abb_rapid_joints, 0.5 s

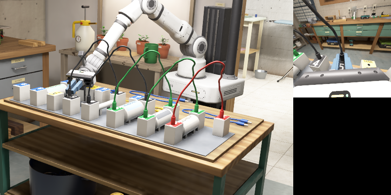R joints 9 52 88 -52 -42 -148, 849 -11 970, 87 39 -30, 41 -91 0, 13. Torso joints 512. Base. Camera 1876 1263 1424, -73 -63 -28, -66 75 6
MoveAbsJ [9.3,52.2,88.2,-51.6,-42.3,-148.2], vmax, fine, tool0;
g_MoveTo 13.3;
Set_torso [512.3];
Set_base [0.0,0.0,0.0];

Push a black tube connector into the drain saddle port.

MoveAbsJ [9.1,54.7,86.2,-54.6,-39.2,-146.0], vmax, fine, tool0;
g_MoveTo 0.0;
Set_torso [511.4];
Set_base [-0.2,0.0,0.0];
